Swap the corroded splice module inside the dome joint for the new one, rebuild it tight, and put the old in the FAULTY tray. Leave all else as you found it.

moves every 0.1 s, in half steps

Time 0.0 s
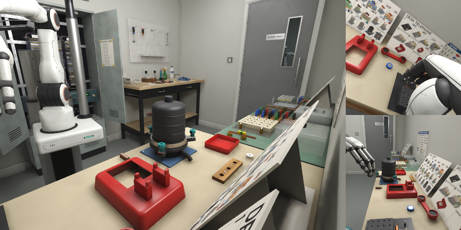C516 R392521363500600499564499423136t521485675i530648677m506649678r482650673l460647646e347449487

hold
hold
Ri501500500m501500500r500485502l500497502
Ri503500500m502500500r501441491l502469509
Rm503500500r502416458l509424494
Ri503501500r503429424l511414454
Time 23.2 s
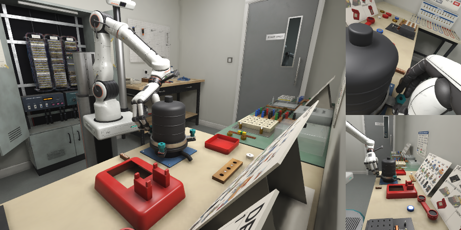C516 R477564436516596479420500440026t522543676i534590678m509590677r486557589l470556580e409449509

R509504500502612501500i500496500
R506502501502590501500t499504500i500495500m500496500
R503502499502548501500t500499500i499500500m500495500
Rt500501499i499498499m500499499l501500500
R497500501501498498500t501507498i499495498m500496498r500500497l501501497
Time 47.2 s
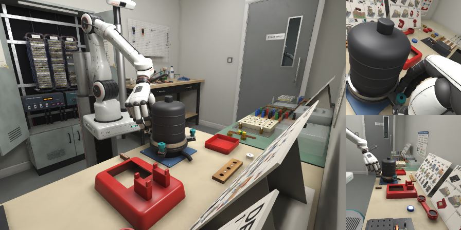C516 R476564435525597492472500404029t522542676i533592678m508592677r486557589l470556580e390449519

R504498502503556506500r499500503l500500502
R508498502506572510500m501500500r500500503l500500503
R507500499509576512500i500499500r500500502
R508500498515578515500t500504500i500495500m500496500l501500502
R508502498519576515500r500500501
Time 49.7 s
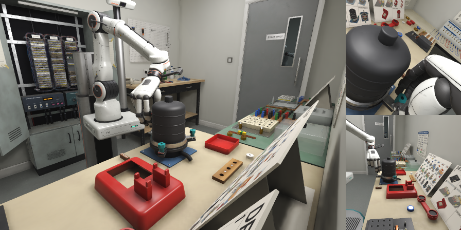C516 R477558435506600496452500412016t521548676i534584678m508585677r486560580l469559572e402448512

hold
hold
R499482502
R499458502
R503436504
R506422506t502515495i499491497m500493497
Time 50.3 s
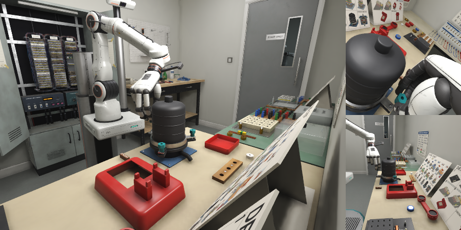C516 R477551436507600496452500412016t521548676i534584678m508585677r485561579l469559572e399448514

R513402514t502517495i498490497m500492497
R519386524t502519494i498489497m500491496
R528380536t502520494
R538382543i498489496
R550388550
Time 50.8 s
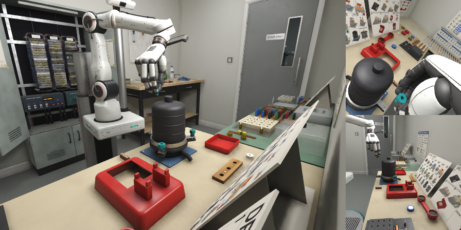C516 R482524442507600496452499413015t521548676i534584678m509585677r485561579l469559572e395448515

R558396557
R570404561
R577412560
R588424559
R598430558503496499500
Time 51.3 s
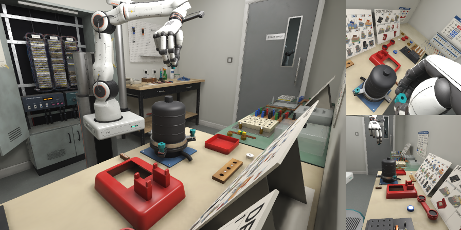C516 R503495460506600495451499413015t521548676i534584678m509585677r485561579l469559572e410449511

R608448548503492499500
R620460538503488499500
R623482521503486499500
R619500503501486498500
R616518483501484498500
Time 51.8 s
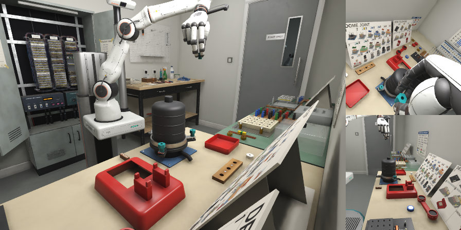C516 R534486468505600497460499408015t521548676i534584678m509585677r485561579l469559572e443459509

R612536465502482496500
R608552447500480496500
R596564436500480496500
R584572429498478495500
R572578425498478495500
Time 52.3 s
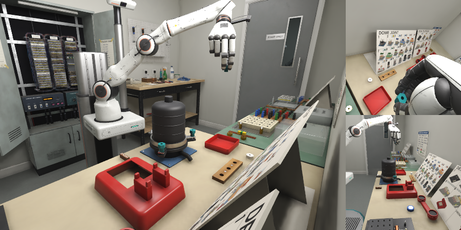C516 R561502454505600499477500403015t521548676i534584678m509585677r485561579l469559572e466477503

R564584423498478495500
R555590423498478495500
R547594426498480495500
R543602425498480495500
R538608430498480495500
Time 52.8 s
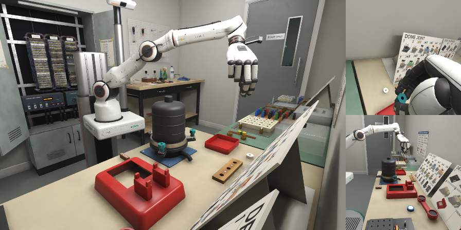C516 R576527434505600500497501400015t521548676i534584678m509585677r485561579l469559572e470485494

R530610437498480495500
R523616442498482495500
R518620450498484495500
R512616461500486496500
R508604473499488497500
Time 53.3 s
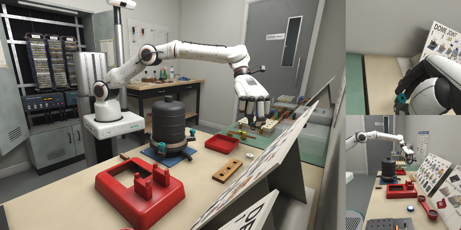C516 R582555421506600502513501401015t521548676i534584678m509585677r485561579l469559572e471490487

R503588481497492496500
R500570491497494496500
R497550496499496497500
R496544498
R497536496t503513496i498492497m500494497
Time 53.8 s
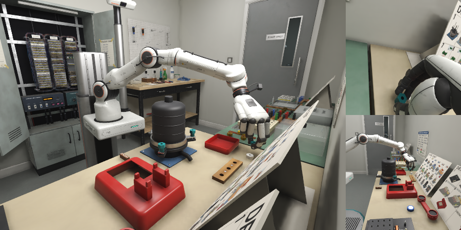C516 R583576418507600502519500402015t521548676i534584678m509585677r485561579l469559572e472493485

R496526498
R496512498
R497502501m500494498
hold
Rt502515496
Rt502517495i498491497m500493497
R497500501t502520493i498489496m500491496
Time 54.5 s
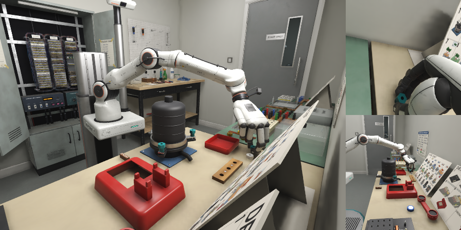C516 R583579417507600501519500402016t522547676i534584678m509585677r485561579l469559572e473493485

R497498501
Rt501510497i499494498m500496498
Rt500499500i499500500m499500500
Rt500499500i500501500m500501500
Rt500498500i500502500m500502500
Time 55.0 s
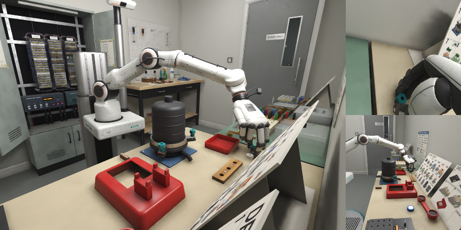C516 R583579417507600501519500402018t521546676i534585678m508586677r485561579l469559572e473494485

Ri500502500m500503500
Rt500498500i500503500m500503500
Rt500495500i500507500m500506500r500497504l501498504
Ri500506500r501496505
Rm500503501r500499507l501498508
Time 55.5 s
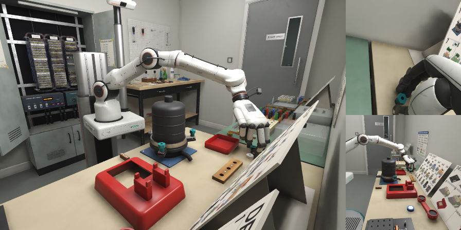C516 R583579417507600501519500402029t521541676i534592678m509592677r486558583l469557575e473494485

Rm500501501r501499504l500498507
R497486501r500500503l500499505
R497468501r500500503
R486454501499500502500t500499500i500501500m500501500r500500503l501500503
R467448502498500508500r500500503
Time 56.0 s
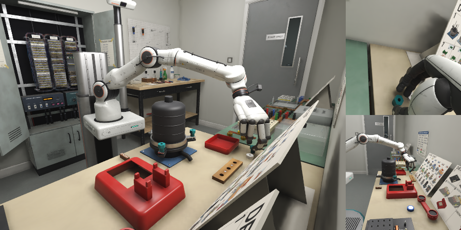C516 R583575417507600501519500402032t521540676i534593678m509593678r486558589l469556582e471491485

R441452509497500519500r500500503
R414458512495502529500r500500503
R396464516493504537500
R390474518493504542500r500499502
R390480518494504545500t500499501
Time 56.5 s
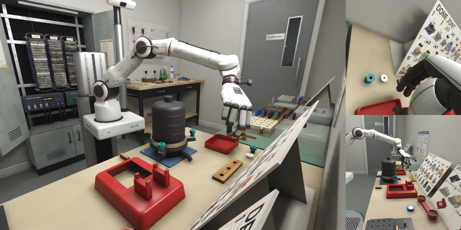C516 R558564420480598496517499401033t521539676i534594678m509594678r486557593l470556584e464480489

R388482517493504546500
R389484515494504545500
R394488515495504538500
R408490514497504530500
R422490510498502524500
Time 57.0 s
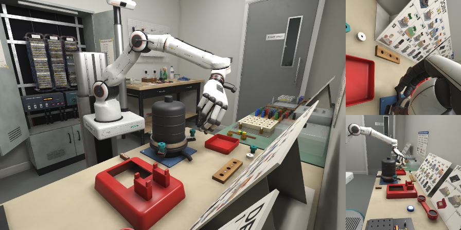C516 R531560424451587493514499401034t521538677i534594678m509594678r486557594l470556584e458473493

R446494507499502515500
R473498504
R493498501500500504500
hold
R497500501
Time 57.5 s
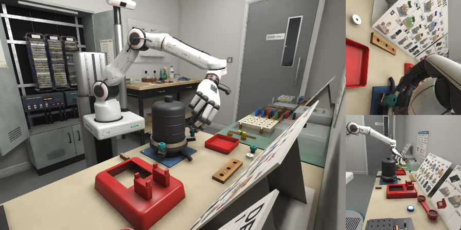C516 R522559425443582492513500401034t521538677i534594678m509594678r486557594l470556584e457471494

hold
hold
R496498503
hold
hold
hold
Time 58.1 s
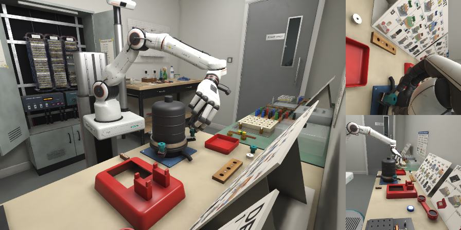C516 R522559425443582492513500401034t521538677i534594678m509594678r486557594l470556584e457471494

R496510503t500501500i500499500m500499500
R494522503
R494526503
R496520503t500504500i500498500m500497500
R498512499t500506500i500496500m500495500
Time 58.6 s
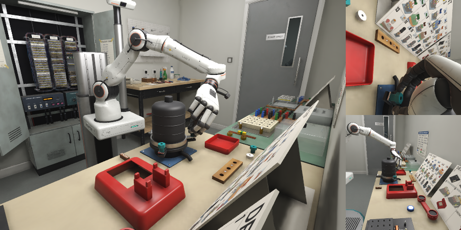C516 R522564426443582493513500401031t521540677i534593678m509593678r486557594l470556584e458472494

R498504499t500506500i500496500m500495500
R497500501t500506500i500496500m500495500
Rt500505500i500495500m500495500
Rt500502500i499500500m500495500
R497498501500494500500t501506498i499497499m500497499r500500499
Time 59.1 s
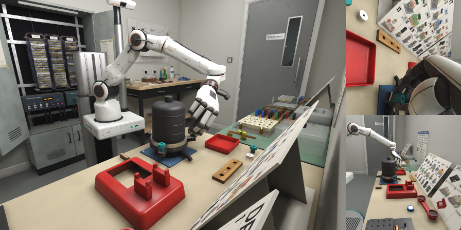C516 R522565426443582492513500401020t521546677i534588678m509586679r486557594l470556584e458472494

R495498504500466500500t502518494i498492497m500493496r500501496l501500497
R491498509501436498500t503528490i498487496m499489494r500500496l501501496
R490496510501424498500t503530489i498486496m499488494r500500496
R490496510501420498500i498485495r500500496l501501496
R489496508502420496500t502527490m500487494r500500496
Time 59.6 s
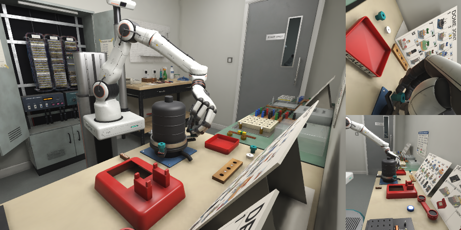C516 R521565426454581464562501422015t522550676i533588678m508585677r486557589l470557580e440459500

R487498507502426496500r500500496l500501497
R490498506502452496500t501527490r499501496l500501497
hold
Rr499501496l500501497
hold
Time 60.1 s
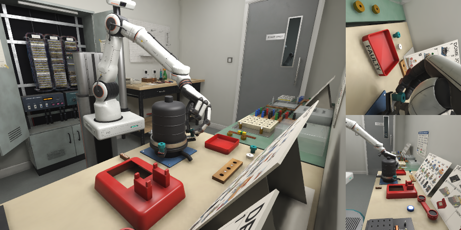C516 R521565426471582451586500449015t522550676i534588678m509585678r486558583l469558575e428453502

Rt501520493i498488496m500490495r500501498
Rt500507498i499496499m500496499r500500501l500500501
Rt500499500i500501500m500501500r500500502
Rt500499500i500501500
Rt500498500i500501500m500501500r500500501
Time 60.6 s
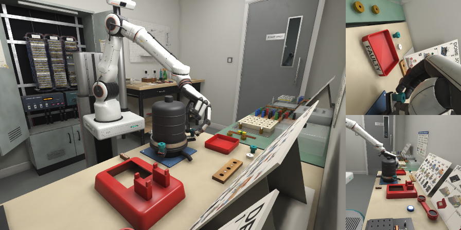C516 R521565426471582451586500449019t521548676i534591678m509588678r486558583l469559575e427453502

Rt500498500i500502500m500501500
R497498501t500496500i500504500m500503500
Rm500503499
Ri500501500m500503499
Ri500498500m500501499
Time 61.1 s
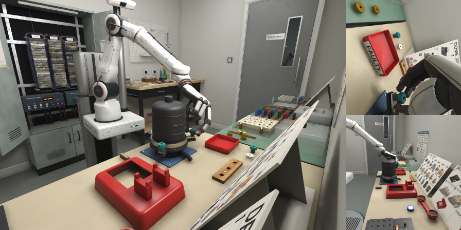C516 R521565427471582451586500449027t521544676i534594678m509591678r486558583l469559575e427453502

R498496499500506500500t501499500r500500502l501499501
R503496495498532499500t500498500r500498504l500499502
R509496491498562499500t500497501m500500501r500498504l501497505
R512498491499578502500r500498504
R509498491501582503500r500500503l501498504
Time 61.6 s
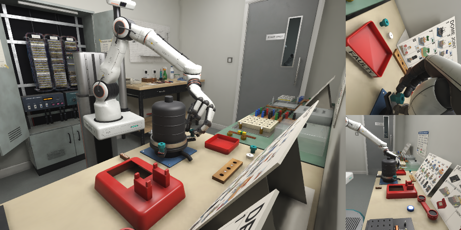C516 R521564426458583462566499425029t521542677i534592678m509592678r486556587l469556579e440459500

R507500492499582502500r500500503
R502500492498580504500t500506500i500494500m500494500r500502505l500500504
R500500491498576504500
R499500490501574503500t500506500i500494500m500494500
R497500494501558503500t500501500i500498500m500494500
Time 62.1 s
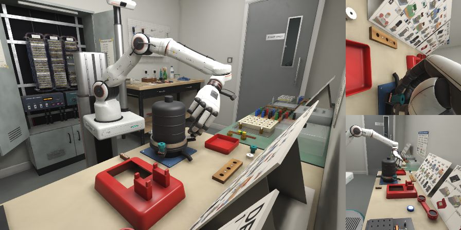C516 R522564426444583505491500400021t521545677i534587679m509587679r486557594l469555584e463478490

R496500498501530503500t501506498i499496499m500497498r500500499
Rt502512496i499494498m500495497r500500496l501501497
Rt502517495i498492497m500493496l501501496
R496498503499484502500t502515496i498491497r500500496
R497498505500456500500r500500496l501501496
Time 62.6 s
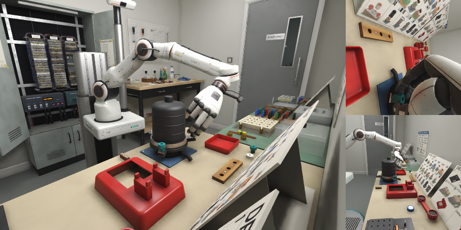C516 R522565426443582510483500401018t521547676i534587678m509586678r486557590l470556581e466482488

R495498509500434500500r500500496
R494498511499424497500r500501496l501501497
R492498511499422497500r500501496l500501497
R490498510501420498500
R489498508502420496500t501515496r499501496l500501497
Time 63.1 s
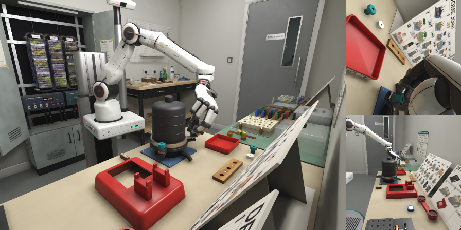C516 R522564426449581472548501413018t522547677i534587678m509586678r486558584l470558576e446462498

R487498507502418496500
R487498507502424496500t500512497i499493498m500495498l500501498
R490500506502450496500t500505499i500497499m500498499r500500501l500500501
R492500502502480496500t500499500i500501500m500501500
R497500501t500498500m500501500
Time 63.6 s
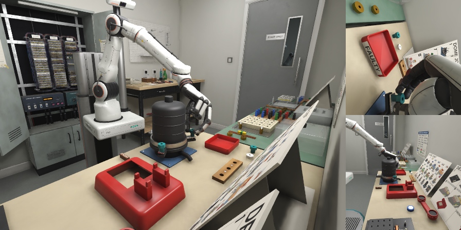C516 R521564426471582451586500449020t521546677i534588678m509587678r486558583l469559575e428453502

R498500499501506498500t500498500i499501500m500501500
R502498496500532500500t500498500i500502500m500502500
R506498494500560500500t500496500i500505500m500504500r500499502l501499501
R508498493499576502500m500504499r500499503l501497504
R505498491499580502500i500502500l500498505
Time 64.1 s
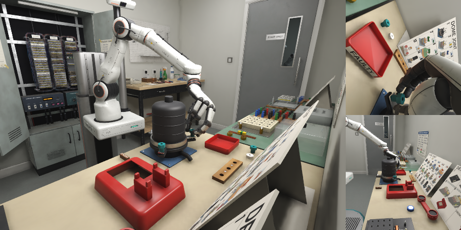C516 R521564426455583465561500421029t521542677i534593678m509592678r486557585l470557577e440459500

R505498491499582502500i500499500m500501500r500500503l500500505
R503498490498582504500t500506500i500493500m500496501r500500508l501499506
R503498490498576504500m500495500l501499505
R500500491498574504500i500493500m500494500
R498500492501562503500t500500499i500498500m500494500
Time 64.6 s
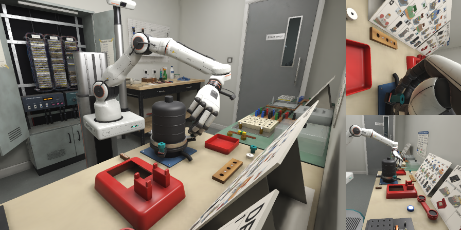C516 R522564426444583504492500400021t521546677i534588679m509588678r486557593l470555585e463478490

R496500498501532503500t500501500i500497499m500499500
R496500503t501507498i499495498m500498498r500500499l500500499
Rt502512497i499492498m500496497r500500496l501500496
R496498503500488500500t502515496i498489497m499492497
R496498507500460500500r500500496l501501496
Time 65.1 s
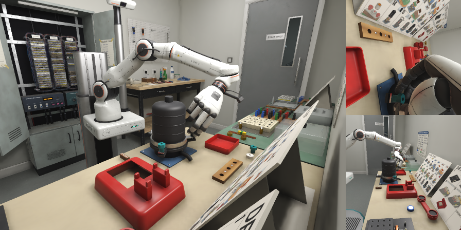C516 R522565426444582512479500402018t521548676i535587679m509587678r486557591l470555583e466482488

R495496509500434500500r500500496l501501496
R493496512500424500500t501514496m500494497r500500496
R492498511501422498500r500501496l501501497
R490498510501418498500r499501496l500501497
R488498509500418496500
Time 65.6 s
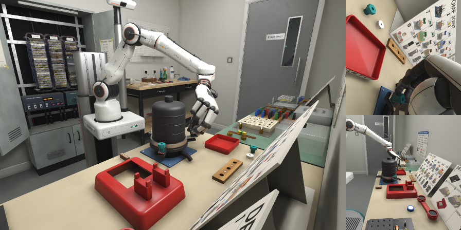C516 R522565426448581473548501412017t522548676i535586679m508586678r486558584l470557577e447463498

R487498507500420496500t500514496m500495498r499501496l500501497
R485498506502422496500t500512496i498492497m500496498
R488498505502448496500t500505499i499497499m500498499r500501500l500500499
R492498502501476498500t500499500i500501500m500501500r500500502l500499502
hold
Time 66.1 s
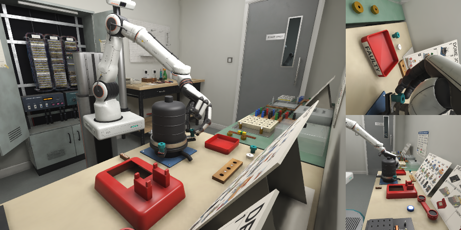C516 R521564426471582450586500449019t521547676i535588679m508588678r486558582l469558575e428453502

R496498498501504498500t500498500i500501500m500501500
R500498496501530498500t500497500i500502500m500502500
R506498494500558500500t500495500i500504500m500504500r500500501
R508498493499574502500i499504499r500498504l501500502
R507498492499580502500i499503499r500497505
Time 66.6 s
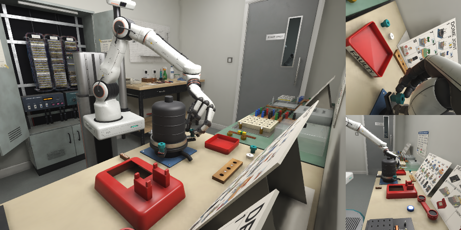C516 R521564426456583465562500421028t521542676i535592679m508591678r486557585l469557576e440458500

R507498492499580502500i499501499l500500502
R504498493498580504500t500505500i500495500m500495500r500501507l501498507
R500498491498576504500i500496500
R499500490499574502500i500496500m501495500
R499500493501562503500t500504500i500495500m501495500
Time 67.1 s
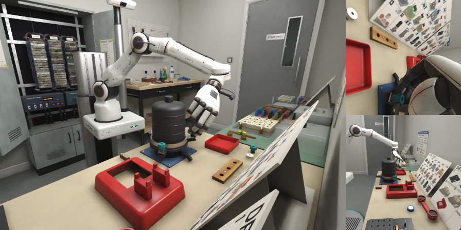C516 R522564426444583504493500400022t521545677i534589678m509587678r486557594l470555584e463477490

R499500497501534503500t500499500m500495500
Rt501501500i499500500m500498499
Rt502507498i499498499m499496497r500500498l500501499
R496498503501488503500t502513496i499495498m499493496r500500496l501500496
R497498505499462502500t501514496i499493498m499491497r500500496l501501496
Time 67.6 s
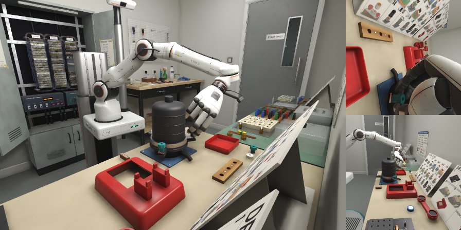C516 R522565426444582511481500402019t521547676i534588678m509587678r486557592l470556583e466483488

R495496509500440500500i499493498m500492497r500500496l501501496
R494496511501428498500r500500496l501501496
R494496511499422497500i499493498r500500496
R493496510500420496500r500501496l500501497
R491496509500420496500r500501496l500500497
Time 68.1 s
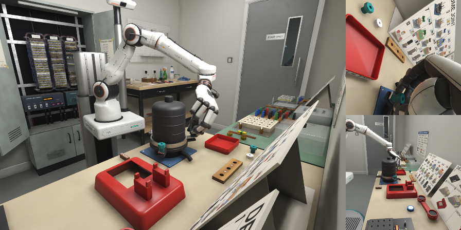C516 R522565426448581474545501411018t522547676i534587678m509585678r486557586l471557577e448463498

R489496508502420496500r499501496l500501497
R487498507502420496500
R490498506502442496500t500506499i499497499m500497499r500500499
R494498503502472496500t500499500i500501500m500501500r501500502l500500502
hold
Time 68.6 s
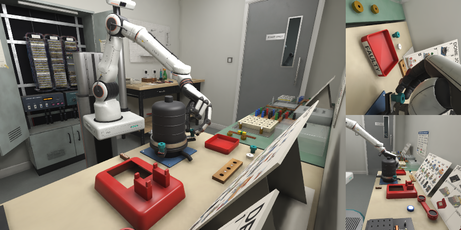C516 R521564426470582451586500449019t522547676i534588678m509586678r487557583l470558575e428453502

R497498501501502498500t500498500i500501500m500501500r500500502
R501498498500522500500t500498500i500502500m500502500
R506498494500554500500t500497500i500503500m500503500
R507498492499572502500i500503500m500503499
R507498492499578502500i500501500m500503500r500500502l500499502
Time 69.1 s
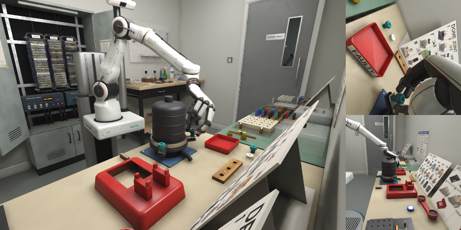C516 R521564426457582464565500424027t521543676i534592678m509590678r487557585l469558576e439458500

R507498492497582501500t500498500m500502500r500499503l501498504
R505498491498582504500t500503500i500496500m500496500r499500509l501498508
R501498489498578504500t500504500i500494500m500495500
R499500490499574502500i500494500m500495500
R498498492499568502500t500499500i500494500m500495500l500500501
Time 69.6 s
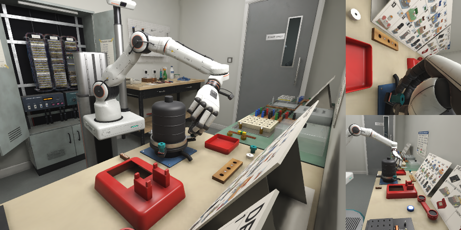C516 R522564426444583502497500400021t521545677i534588678m509588678r486557594l470555585e462476491

R497500496501542503500t500502499i499498499m500498499
Rt501508498i499496498m500496498r500500497l500500498
Rt501513497i498494498m500494497r500500496l501500496
R496498503501494503500t501513497i498492498m499492497r500500496l501501496
R497498505501470503500r500500496l501501496
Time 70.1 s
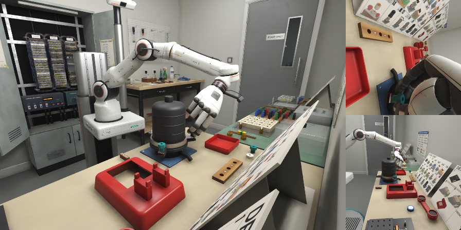C516 R522564426444582511480500402018t522547676i534587678m509587678r486557590l470556581e466483487

R495498509500444500500r500500496l501501496
R493496512499430497500m500493497r500501496
R492498511499424497500i499492497r500501496l500501497
R490498510501420498500t500511497r500501496l500501497
R488498509501418498500
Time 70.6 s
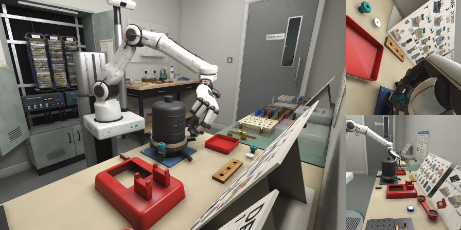C516 R522564426445581480535500406018t522547676i534586678m509586678r486558585l470557577e449464498

R486498508500418496500r500501496l500501497
R485498506502422496500
R487498507502436496500t500507498i499496499m500497499r500500499l500500499
R491500504501466498500t500501500i500499500m500499500r500499502l500499502
R493500501501490498500t500499500i500501500m500501500
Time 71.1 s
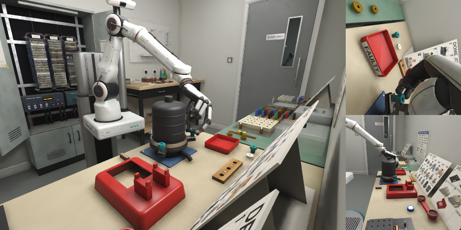C516 R521564426470582450586500449019t522547676i534587678m509587678r486558581l469558574e428453502

R496500500t500498500i500501500m500501500
Rt500498500i500502500m500502500
Rt500497500i500502500m500502500
Ri500503499m500503499
hold
